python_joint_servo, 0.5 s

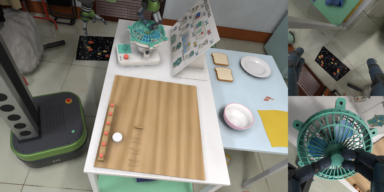R joints -10 35 55 34 -104 72, 626 -69 994, 2 -7 -100, 54 -84 6, 17, tips 0 -16 127, 12 18 130, -12 17 130. L joints 14 0 62 0 -80 1, 420 308 749, 37 11 -92, -89 -25 -39, 126, tips 0 75 145, 12 -74 147, -12 -74 147. Torso joints 806. Base. Camera 258 -885 1578, 28 55 -79, 94 -32 11
right.servo_j([-0.182, 0.607, 0.962, 0.590, -1.813, 1.257])
right.gripper.move(0.017)
right.move_thumb(0.000, -0.016, 0.127)
right.move_index(0.012, 0.018, 0.130)
right.move_middle(-0.012, 0.017, 0.130)
left.servo_j([0.247, 0.007, 1.090, 0.006, -1.397, 0.024])
left.gripper.move(0.126)
left.move_thumb(0.000, 0.075, 0.145)
left.move_index(0.012, -0.074, 0.147)
left.move_middle(-0.012, -0.074, 0.147)
torso.move(0.806)
base.move(0.000, 0.000, 0.000)

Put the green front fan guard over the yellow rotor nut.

right.servo_j([-0.183, 0.615, 0.937, 0.589, -1.801, 1.250])
right.gripper.move(0.022)
right.move_thumb(0.000, -0.019, 0.127)
right.move_index(0.012, 0.021, 0.130)
right.move_middle(-0.012, 0.021, 0.130)
left.servo_j([0.246, 0.008, 1.089, 0.005, -1.397, 0.025])
